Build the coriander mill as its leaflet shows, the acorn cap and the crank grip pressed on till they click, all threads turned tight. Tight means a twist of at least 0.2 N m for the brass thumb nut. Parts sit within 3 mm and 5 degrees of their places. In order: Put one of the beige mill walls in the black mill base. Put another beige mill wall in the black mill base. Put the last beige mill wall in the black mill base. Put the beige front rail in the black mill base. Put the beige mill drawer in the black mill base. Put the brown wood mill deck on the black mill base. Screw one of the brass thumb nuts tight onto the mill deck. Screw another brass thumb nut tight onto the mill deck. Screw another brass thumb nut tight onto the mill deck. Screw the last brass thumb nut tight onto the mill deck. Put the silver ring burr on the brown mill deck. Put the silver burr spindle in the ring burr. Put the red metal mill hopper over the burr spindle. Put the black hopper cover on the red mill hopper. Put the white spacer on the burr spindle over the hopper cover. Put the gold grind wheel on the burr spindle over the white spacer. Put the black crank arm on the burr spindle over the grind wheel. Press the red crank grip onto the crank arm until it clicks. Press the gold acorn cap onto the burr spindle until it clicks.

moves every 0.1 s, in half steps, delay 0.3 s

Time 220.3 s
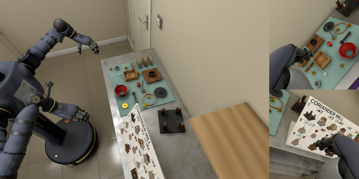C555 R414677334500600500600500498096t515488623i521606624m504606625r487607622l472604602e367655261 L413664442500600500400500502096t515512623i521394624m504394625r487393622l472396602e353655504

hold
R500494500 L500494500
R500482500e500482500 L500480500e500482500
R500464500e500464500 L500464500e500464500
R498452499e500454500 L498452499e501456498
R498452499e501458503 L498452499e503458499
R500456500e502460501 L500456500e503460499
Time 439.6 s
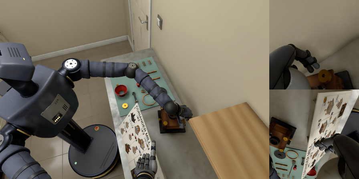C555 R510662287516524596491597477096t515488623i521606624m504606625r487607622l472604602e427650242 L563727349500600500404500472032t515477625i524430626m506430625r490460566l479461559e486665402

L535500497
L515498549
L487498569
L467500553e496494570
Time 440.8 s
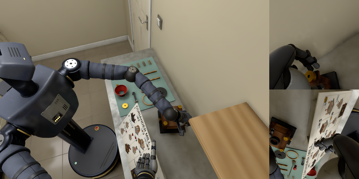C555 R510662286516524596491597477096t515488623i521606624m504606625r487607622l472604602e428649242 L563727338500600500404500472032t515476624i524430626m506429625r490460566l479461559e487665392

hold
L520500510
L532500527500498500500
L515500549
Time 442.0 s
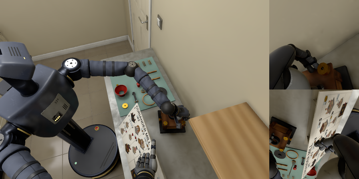C555 R510661288516524596491597477096t515488623i521606624m504606625r487607622l472604602e428650242 L561727346500600500404500471031t514476624i524429626m506430625r490460566l479461559e486665401

L488498571
L467500553t498499500
L461500515t495495500
L484502452t499499500
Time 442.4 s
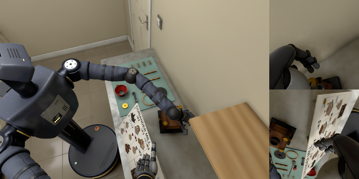C555 R510662286516524596491597478096t515488623i521606624m504606625r487607622l472604602e427650242 L567727342500600500404500471032t517477625i524430626m506430625r490460566l479461559e487666393

L515500418e507500412
L534500446e504494422
L534498498
L514498551
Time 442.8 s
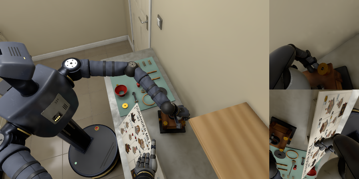C555 R510662288516524596491597477096t515488623i521606624m504606625r487607622l472604602e428650242 L561727346501600500404500471031t514476625i524429626m506430625r490460566l479461559e486666400

L487498569
L467500553
L461502515t496495499
L484502455t499498500
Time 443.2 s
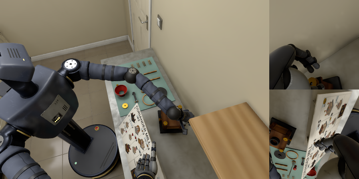C555 R510662286516524596491597477096t515488623i521606624m504606625r487607622l472604602e427650242 L566727342500600500404500471032t518478625i524430626m506430625r490460566l479461559e487665393

L517500419
L533498444
L534500498
L515498549
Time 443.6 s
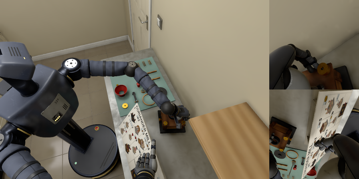C555 R510662288516524596491597477096t515488623i521606624m504606625r487607622l472604602e428650242 L561727346501600500404500471031t515476624i524429626m506430625r490460566l479461559e486666401

L487498569e499490573
L467500553
L461500515
L484502455
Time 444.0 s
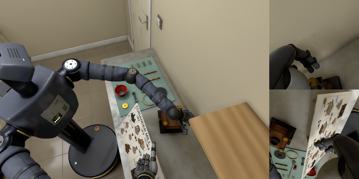C555 R510662286516524596491597477096t515488623i521606624m504606625r487607622l472604602e427650242 L566727342500600500404500471032t517477625i524430626m506430625r490460566l479461559e486666393

L514500423
L519500459
L511498516
L504498534
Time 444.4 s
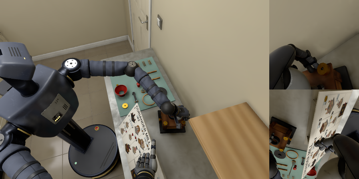C555 R510662287516524596491597477096t515488623i521606624m504606625r487607622l472604602e428650242 L561727346501600500404500471032t515476625i524429626m506430625r490460566l479461559e486666401

hold
L499500504
hold
L501500496t500495500i500505500m500505500
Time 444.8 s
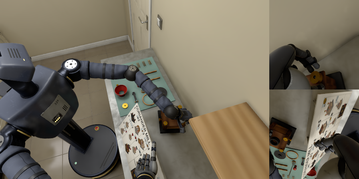C555 R510662286516524596491597477096t515488623i521606624m504606625r487607622l472604602e427650242 L564727343500600500404500471031t515476625i524430626m506430625r490460566l479461559e486666397

L500500497t500494500
L498500499500502500500t500494500i500506500m500505500
L498500499t500499500i500506500m500505500
Li500506500m500505500
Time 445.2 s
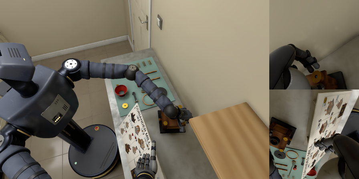C555 R510662286516524596491597477096t515488623i521606624m504606625r487607622l472604602e427650242 L564727344500600500404500471029t515475625i524431626m506431625r490460566l479461559e486666397

Li500504500m500501500
Lt501484496i499506498m500505497r500500499l500500499
Lt503471489i498511495m499511494r500500497l500500498
Lt505462483i497516493m499516492l501500497
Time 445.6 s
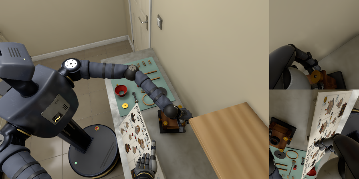C555 R510662287516524596491597477096t515488623i521606624m504606625r487607622l472604602e427650242 L564727343500600500404500472020t515473625i524437626m506437626r490460566l479461559e486666397

Lt504465484r500500497
Lt504466485r500500497l501499497
Lm500517492
Lr500500497l500500498
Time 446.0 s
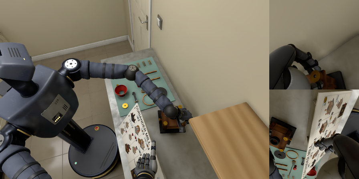C555 R510662287516524596491597477096t515488623i521606624m504606625r487607622l472604602e427650242 L563728343500600500404500472016t515469624i524439625m505437625r490460564l479461557e486666397

Lr500499497l500500498
L502498501500502500500
L502498501500514500500
L502498501500530500500r500499498l500499498
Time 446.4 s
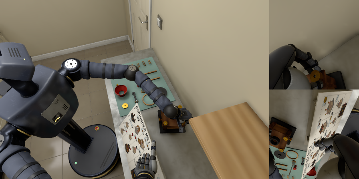C555 R510662287516524596491597477096t515488623i521606624m504606625r487607622l472604602e427650242 L563728343500600500404500472016t515469624i524439625m506437625r490460560l479460554e486666397

L500498500500536500500
L500498500500536500500e498490529
L500498500500538500500t501466485m499515493r500499499l500499499
L500498500500538500500
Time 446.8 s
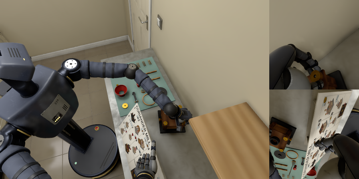C555 R510662287516524596491597477096t515488623i521606624m504606625r487607622l472604602e427650242 L564728343500600501401500486016t517469624i524439625m506438625r490459558l479460552e486666399

L500498500500538500500
L500498500498536499500
L500498500498536499500
L500498500499538502500t499466484i498517493r499499499
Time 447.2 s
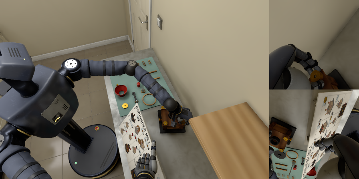C555 R510662287516524596491597477096t515488623i521606624m504606625r487607622l472604602e427650242 L564728343500600501401500514016t518469624i523439625m505439625r490458556l478459551e486665405

L501498498500536500500
L501498498500532500500
L500498500500530500500
L500498500500530500500t497466485
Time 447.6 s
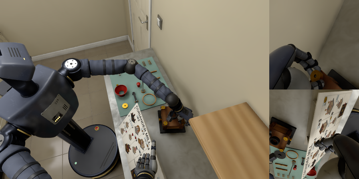C555 R510662287516524596491597477096t515488623i521606624m504606625r487607622l472604602e427650242 L564728343500600501409499541015t518469624i524439625m505439625r490457556l478458551e485666409

L500498500500526500500
L501498498500524500500
L501498498500522500500t495466485
L500498500499520502500
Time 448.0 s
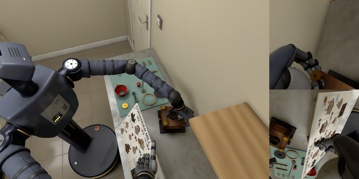C555 R510662287516524596491597477096t515488623i521606624m504606625r487607622l472604602e427650242 L564728344500600501420499560015t519469624i525438625m505439625r489457556l478458551e485667409

L498498499500520500500t493466484
L498498499500520500500
L500498500500520500500
L500498500500518500500t492466484
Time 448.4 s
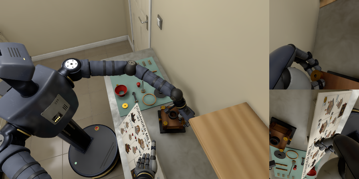C555 R510662287516524596491597477096t515488623i521606624m504606625r487607622l472604602e427650242 L564728344500600501430499571015t520469624i525438625m505440624r489457556l478458551e485668408

L500498500500512500500
Lt491467484m501513494
hold
Lt490467485
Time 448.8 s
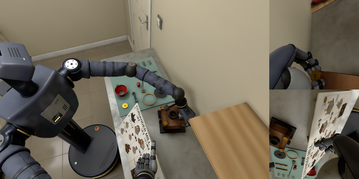C555 R510662287516524596491597477096t515488623i521606624m504606625r487607622l472604602e427650242 L563728343500600501439499579014t520469624i525438625m505440624r489457556l478458551e485669406

L500500500500500500500
hold
Lt489467484i496515494
hold
Lt490471487i496513495m500512494
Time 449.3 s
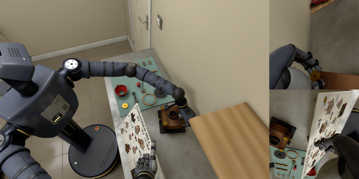C555 R510662287516524596491597477096t515488623i521606624m504606625r487607622l472604602e427650242 L563728343500600500440500580014t520469624i525439625m506439625r489457556l478458551e485669406

Lt495488496i499505498m500505498
Lt500501500i501500500m500501500
Lt500502500i501498500m500499500
Lt500503500i500497500m500497500
Lt499503500i500496500m500496500
Lt497506500i500493500m500492500r500501504l500501503
Lt496505500i499494500m500494500
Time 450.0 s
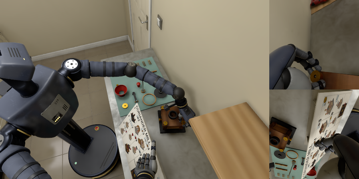C555 R510662287516524596491597477096t515488623i521606624m504606625r487607622l472604602e427650242 L564728343500600500440500580018t521471625i526438625m506438625r489457556l478458551e485669406

Lt496503500i498496500m500497500r500502507l501502506
Lt497500500l501501504
Lr500500504l500500503
Lr500500502l500500502
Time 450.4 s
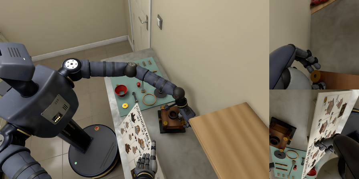C555 R510662287516524596491597477096t515488623i521606624m504606625r487607622l472604602e427650242 L564728343500600501440500580030t518476624i526431625m506431625r490458559l478459553e485669406

L500500500500498500500r500500502
L500500500500478500500
L502498501498450499500r500500502l501500501
L502498501498434499500r500501501e496496522
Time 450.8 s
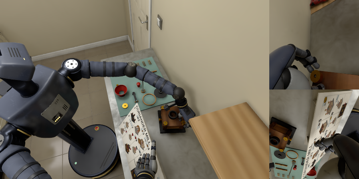C555 R510662287516524596491597477096t515488623i521606624m504606625r487607622l472604602e427650242 L564728343500600501440499580031t516477624i524430625m506430625r490459564l478460557e485669406

L500498503498428499500l501500501e495516506
L500498500500422500500e494534485
L501498498500416500500e497536465
L501500498500406500500
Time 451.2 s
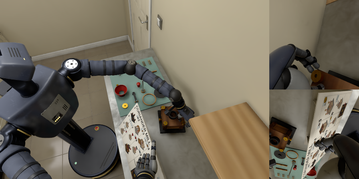C555 R510662287516524596491597477096t515488623i521606624m504606625r487607622l472604602e427650242 L564727344500600500418500558031t515476624i524430625m506430625r490459566l479460559e484668409

L500500497500408500500
L498500499500442500500
hold
hold
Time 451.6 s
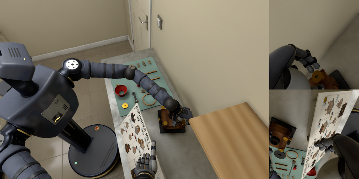C555 R510662287516524596491597477096t515488623i521606624m504606625r487607622l472604602e427650242 L564727344500600499400500498031t515476624i524430625m506430625r490460566l479461559e484675403

hold
hold
L498500496503498500500t500495500i500504500m500505500
L498500493
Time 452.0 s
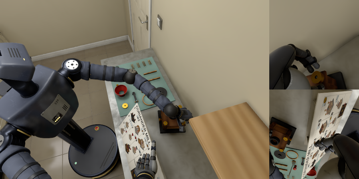C555 R510662287516524596491597477096t515488623i521606624m504606625r487607622l472604602e427650242 L564727344500600499404500472031t515476624i524430625m506430625r490460566l479461559e484675397

L498500496502498501500t500495500m500505500
Lt500495500i500504500m500505500
Lt500495500i500504500m500505500
Lt500501500m500500499
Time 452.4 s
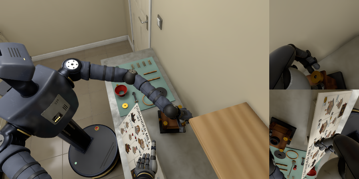C555 R510662287516524596491597477096t515488623i521606624m504606625r487607622l472604602e427650242 L564727343501600500404501472025t515473625i524433625m506434625r490460566l479461559e484675396

Li500504500m500499499
Li500504500
Li500502500
Lt500488497i499503499m500504499r500499499l500500499
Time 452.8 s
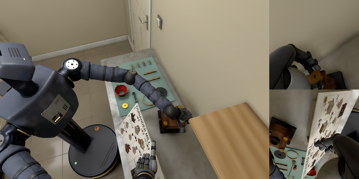C555 R510662287516524596491597477096t515488623i521606624m504606625r487607622l472604602e427650242 L564727343500600501404500471020t515472625i524437625m506436626r490460566l479461559e484675395

Lt501481494i498506497m500508497r500500497l500500497
Lt501482495
Lt501480494i498509497m499508497r500500497
L500498500500502500500t502478492i498511496m499510496r500500497l501499498
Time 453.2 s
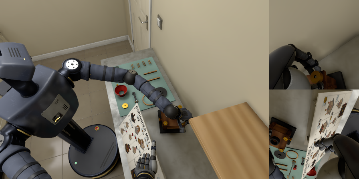C555 R510662287516524596491597477096t515488623i521606624m504606625r487607622l472604602e427650242 L564727343500600501404500471019t515471624i524439625m506436625r490460565l479460559e484675395

L499498502500516500500t502476492m499511496l501499498
L500500503500530500500r500500497l501499498
L502498501500536500500t502475491i498512496r500499497l500500498
L500498500500536500500t501471488i498514495m500512495l500500498
